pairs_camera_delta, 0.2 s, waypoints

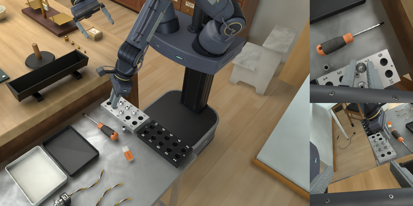R -230 -311 1005, 57 82 2, -79 56 -25, 110. L -164 -5 953, -36 73 58, -34 -69 64, 20. Camera 787, 3 -69 -73

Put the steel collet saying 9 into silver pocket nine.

R: rotation rx=+0.0 ry=+0.0 rz=+0.1 | L: position x=-22 y=-27 z=+30 rotation rx=+0.0 ry=+2.9 rz=+3.2 grip=-6
